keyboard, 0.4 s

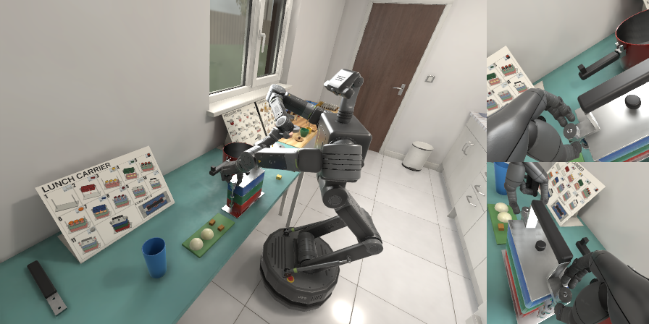R 132 572 965, -2 98 -18, -99 -4 -11, 30, tips 15 24 124, 23 69 125, 6 69 125, -10 40 64, -21 39 58. L 6 574 788, 7 98 16, 82 3 -57, 30, tips 15 -24 125, 23 -70 126, 6 -69 125, -10 -40 66, -21 -39 59. Base. Camera 764, 4 51 86, 100 -9 0

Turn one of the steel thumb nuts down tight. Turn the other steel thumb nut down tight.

R> s1 x9 thumb 0 5 0 index 0 -5 0 middle 0 -3 0 little 0 0 1 L> w1 x14 thumb 0 -9 -1 index 0 6 -1 middle 0 6 0
